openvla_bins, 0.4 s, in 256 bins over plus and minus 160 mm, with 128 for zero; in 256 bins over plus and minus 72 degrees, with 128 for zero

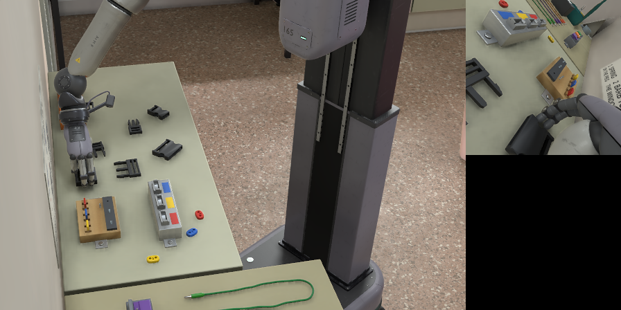R -323 41 1682, -3 81 59, 23 58 -78, 52, tips 13 5 105, 20 69 105, 5 71 106, -8 34 55. Base. Camera 1058, 3 -80 -59

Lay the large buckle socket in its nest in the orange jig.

128 128 128 128 128 128 104 128 129 128 128 128 128 128 123 128 128 128 128 128 128 128
